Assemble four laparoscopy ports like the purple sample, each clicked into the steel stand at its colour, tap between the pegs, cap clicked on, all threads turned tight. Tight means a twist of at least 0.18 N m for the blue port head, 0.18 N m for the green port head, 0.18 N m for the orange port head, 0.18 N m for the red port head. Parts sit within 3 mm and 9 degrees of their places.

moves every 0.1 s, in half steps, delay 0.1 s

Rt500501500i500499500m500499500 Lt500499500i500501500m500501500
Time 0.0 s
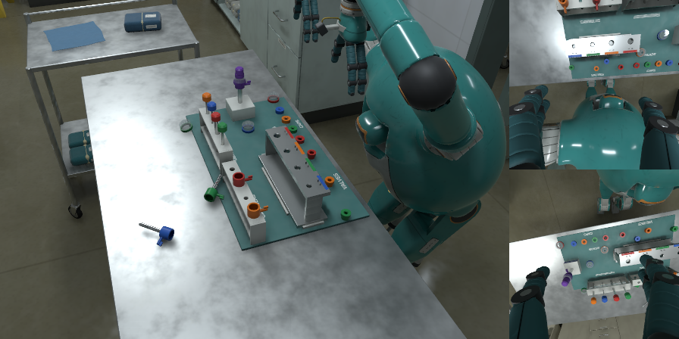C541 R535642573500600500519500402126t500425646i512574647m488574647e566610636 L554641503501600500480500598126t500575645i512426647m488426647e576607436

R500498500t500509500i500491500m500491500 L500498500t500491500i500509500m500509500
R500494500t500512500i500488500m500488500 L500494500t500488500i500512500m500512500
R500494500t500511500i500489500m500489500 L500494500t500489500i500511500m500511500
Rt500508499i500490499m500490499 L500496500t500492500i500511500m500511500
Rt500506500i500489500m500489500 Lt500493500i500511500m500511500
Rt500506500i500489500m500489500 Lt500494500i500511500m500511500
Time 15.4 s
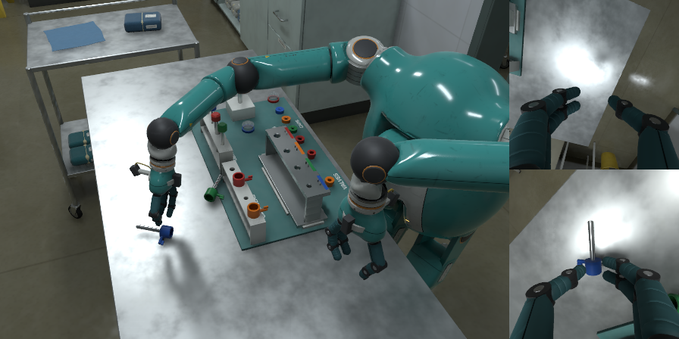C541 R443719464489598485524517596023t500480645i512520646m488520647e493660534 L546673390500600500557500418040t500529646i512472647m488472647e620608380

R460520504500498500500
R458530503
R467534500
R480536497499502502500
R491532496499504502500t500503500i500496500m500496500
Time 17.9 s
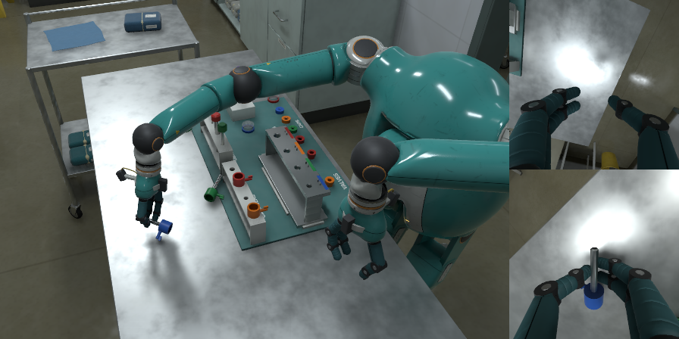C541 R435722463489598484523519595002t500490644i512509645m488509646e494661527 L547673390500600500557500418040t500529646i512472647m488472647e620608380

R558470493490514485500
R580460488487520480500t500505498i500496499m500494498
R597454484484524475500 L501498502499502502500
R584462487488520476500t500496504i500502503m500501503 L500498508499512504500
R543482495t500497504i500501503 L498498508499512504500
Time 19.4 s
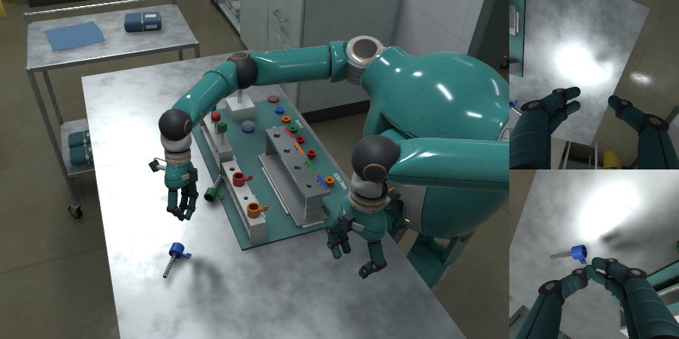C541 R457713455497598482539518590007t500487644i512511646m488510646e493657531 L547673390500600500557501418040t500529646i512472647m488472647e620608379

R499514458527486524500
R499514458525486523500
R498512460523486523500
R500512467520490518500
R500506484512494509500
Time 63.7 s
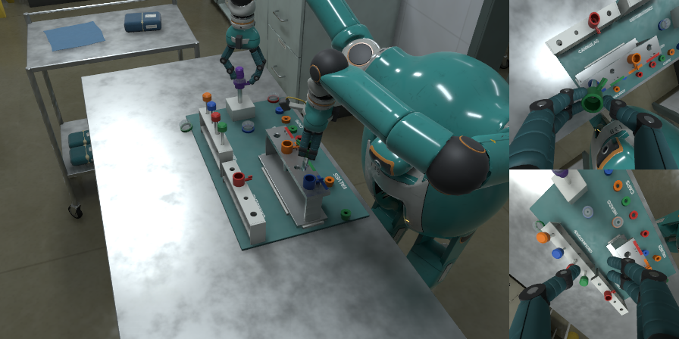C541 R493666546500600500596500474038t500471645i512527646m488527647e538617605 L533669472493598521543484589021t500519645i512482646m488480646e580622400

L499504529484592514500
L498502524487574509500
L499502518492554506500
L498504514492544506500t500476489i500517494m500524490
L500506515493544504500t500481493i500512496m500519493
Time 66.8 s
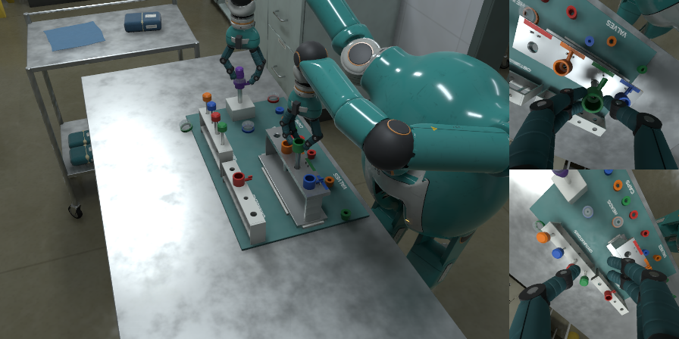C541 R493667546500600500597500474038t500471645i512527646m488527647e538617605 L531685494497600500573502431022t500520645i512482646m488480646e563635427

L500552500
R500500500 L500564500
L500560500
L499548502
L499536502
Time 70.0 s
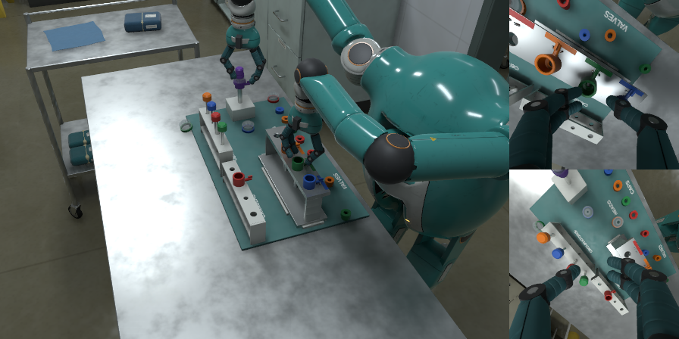C541 R493667546500600500597500474038t500471645i512527646m488527647e538617605 L532692487497600500576502435034t500526645i512475647m488475646e565638418

L514458398501470498500
L516456393501468498500
L516458393499470498500
L516458393499470496500
L515458396501470496500
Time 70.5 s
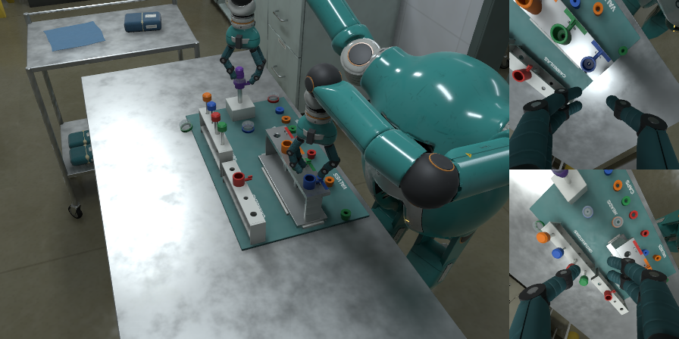C541 R493667546500600500597500474038t500471645i512527646m488527647e538617605 L536681460498600500591501458034t500526645i512475647m488475646e578633396

L513464412501474498500
L509474434499482498500
L505486464499490498500
L501494488
hold
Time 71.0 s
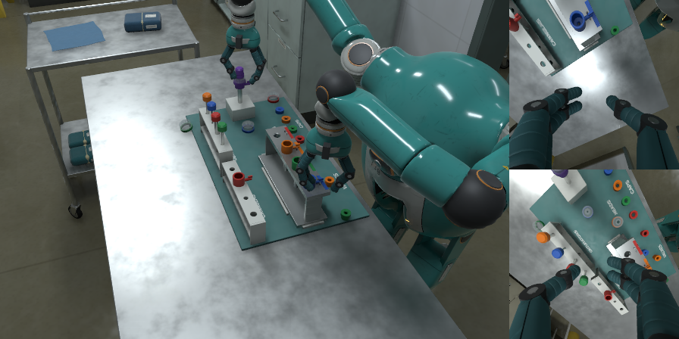C541 R494667546500600500597500474038t500471645i512527646m488527647e538617605 L539674442500600501597500474034t500526645i512475647m488475646e587631388

hold
B499500499
B493500490
B482499474
B469499456
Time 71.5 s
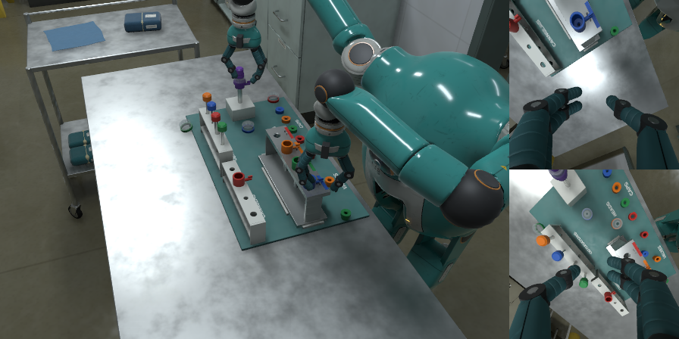C541 R497667551501600501596499471038t500471645i512527646m488527647e544617610 L538674446501600501596499471034t500526645i512475647m488475646e585631391

B460500443
B455500437
B456500438
B462500445
B472500458
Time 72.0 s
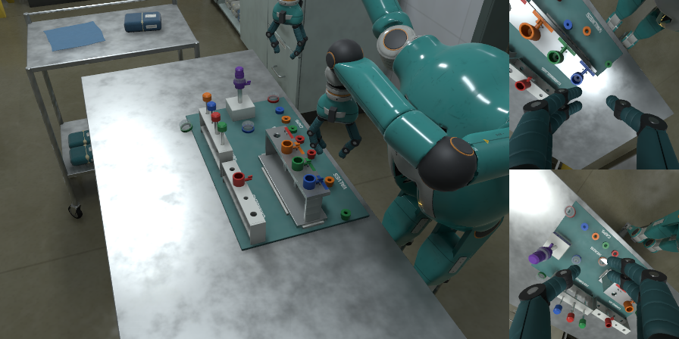C541 R531667589500600500587500451038t500471645i512527646m488527647e589617634 L549674477500600500587500451034t500526645i512475647m488475646e581631412

B484499476
hold
hold
hold
hold
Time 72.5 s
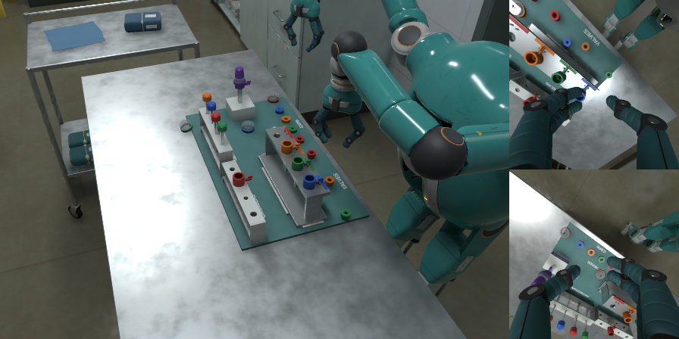C541 R537667594500600500585500447038t500471645i512527646m488527647e598617638 L550674482501600500585499447034t500526645i512475647m488475646e581631416

hold
hold
hold
L498502499
hold
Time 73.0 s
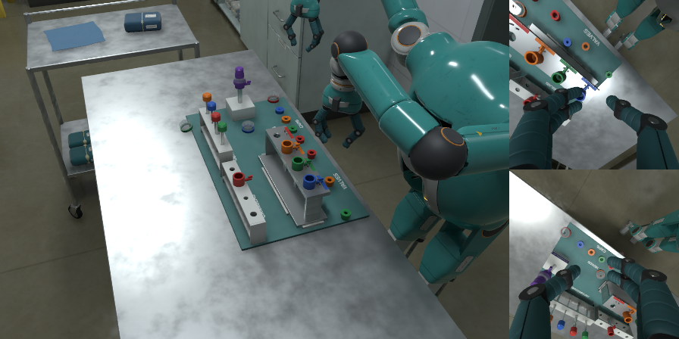C541 R537667594500600500585500447038t500471645i512527646m488527647e598617638 L550674482500600500585500447034t500526645i512475647m488475646e581631416

hold
R484510465500502500500i500501500m500501500 L509500465500492500500
R467520429500506500500 L519500428500482500500
R457528404500508500500 L524500401500476500500
R453528397500508500500 L529498390500472500500
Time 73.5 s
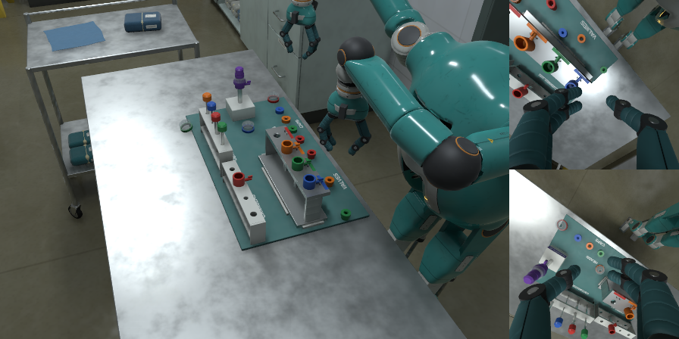C541 R532670582500600500583500444039t500471645i512527646m488528647e580628637 L554674469500600500590500457034t500526645i512475647m488475646e588632405

R452530392500508500500e363588441 L532498386500472500500e580502418
R452530390499508502500e387550427 L533498384500472500500e588496424
R454530391499508502500e409520422 L533498384498472499500
R454530393498508499500e424506420 L533500384498472499500
R452530392498508499500e430508413 L533498384500470500500
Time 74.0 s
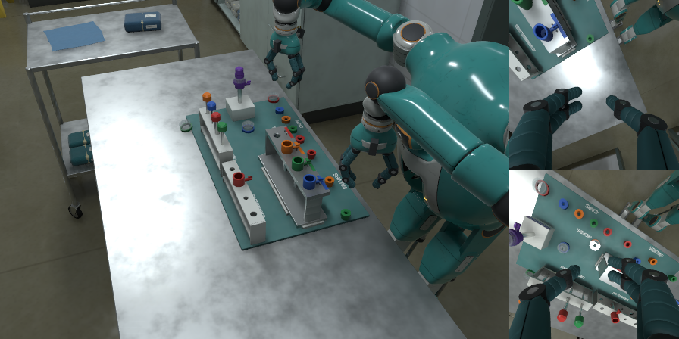C541 R519678553501600500579500438039t500471645i512527646m488528647e550641617 L563673439500600500598500482034t500526645i512475647m488475646e612632386

R452530392499508502500e435518408 L533498384500470500500
R452534392499508502500e443514404 L533500384499472498500
R452532392498508499500e453502403 L532498388498472499500
R452530392498508499500e461502399 L528498402498476499500
R451530394499508502500 L523498421498480499500
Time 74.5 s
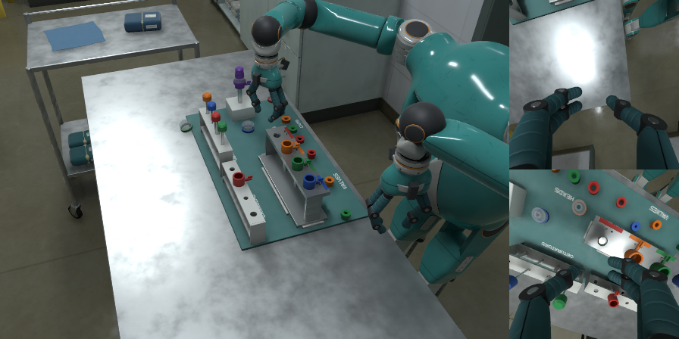C541 R506687523501600500574499432039t500471645i512527646m488528647e535643590 L572673409500600500600500508034t500526645i512475647m488475646e636631378

R452532392499508502500 L512500456500488500500
R451530394498508501500
R451532394498508501500 L498500499
R452532398498506501500
R465534422499504502500
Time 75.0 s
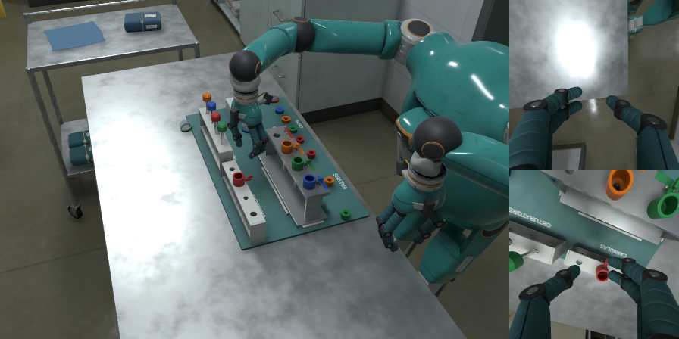C541 R494695495501600500569500427039t500471645i512527646m488528647e532646558 L573673404500600500599500513034t500526645i512475647m488475646e640631377

R478532451499504502500
R489520479
hold
hold
hold
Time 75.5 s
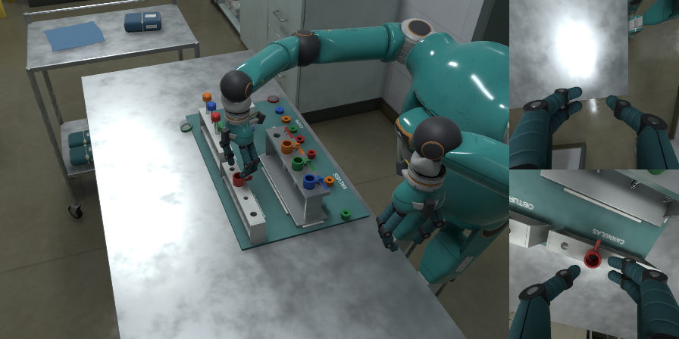C541 R491699488500600500567500426039t500471645i512527646m488528647e533648549 L573673404500600500599500513034t500526645i512475647m488475646e640631377

R500502500
hold
hold
hold
R501518504
R500536508498500499500
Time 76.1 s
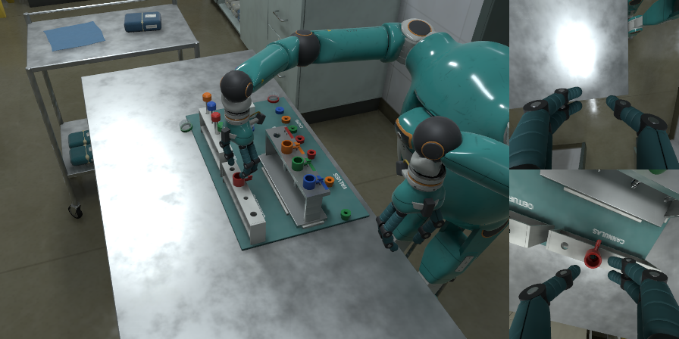C541 R491699488500600500567500426039t500471645i512527646m488528647e533649550 L573673404500600500599500513034t500526645i512475647m488475646e640631377

R500542508498502499500
R499534504500504500500t500504500i500496500m500496500
R500522500500502500500t500512500i500488500m500488500
R501508498500498500500m500488500
R500500500500496500500t500503500i500499500m500499500
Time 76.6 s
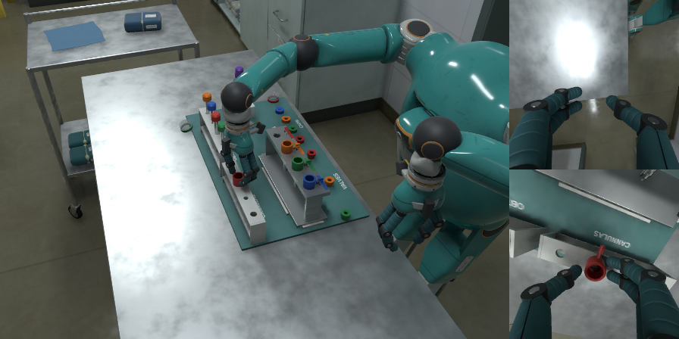C541 R491708490500600499567500425027t500478646i512521647m488522647e533653552 L573673404500600500599500513034t500526645i512475647m488475646e640631377

Rt500510496i500494498m500492497
Rt500521490i500486494m500483493
Rt500527486i500479491m500476490
hold
Rt500526487i500479492m500475490
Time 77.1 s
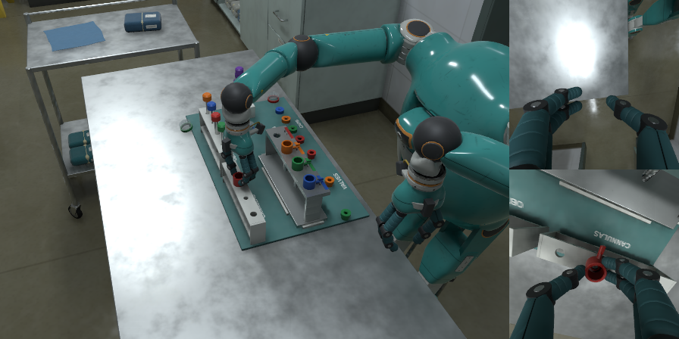C541 R491708490500600500568500426022t500481644i512518646m488521646e533653552 L573673404500600500599500513034t500526645i512475647m488475646e640631377

Rt500521491i500484494m500479492
Rt500518493i500486496m500482494
hold
Ri500486495
R500494500
R500472500
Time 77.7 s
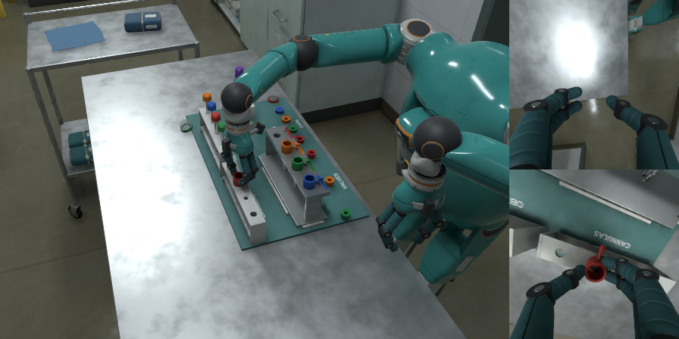C541 R491708490500600500568500426022t500481645i512518646m488521646e533653552 L573673404500600500599500513034t500526645i512475647m488475646e640631377

R500444500
R500422500
R501416502
R512420516
R528432534
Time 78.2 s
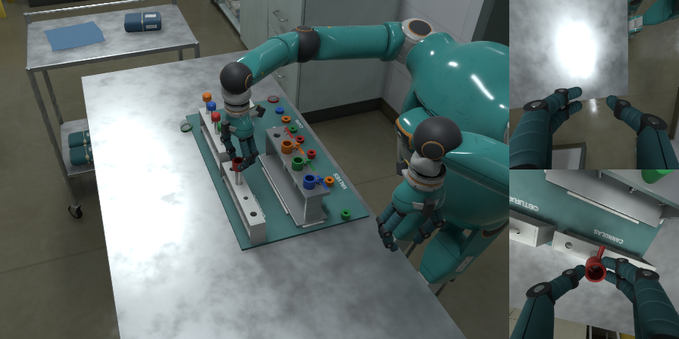C541 R491691490500600499568500426022t500481645i512518646m488521646e533643553 L573673404500600500599500513034t500526645i512475647m488475646e640631377

R549448558
R566464579t500520491i500485494m500481493e498480611
R572474587500502500500t500523490i500483494m500479492e506476617
R569476582t500526488i500481493m500477491e514478603
R554482562t500527487i500480492m500476490e515486574
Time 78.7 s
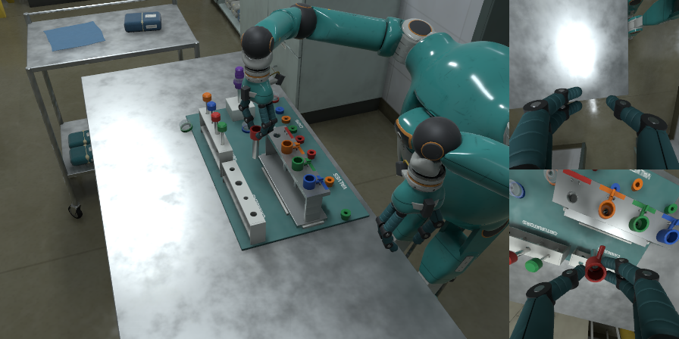C541 R506679508499600499567500426022t500481645i512518646m488521646e534637579 L573673404500600500599500513034t500526645i512475647m488475646e640631377

R538490543
R532496537
R533496540t500524489i500482493m500477491
R533500540t500518492i500487495m500482493
R530504535 L502498501
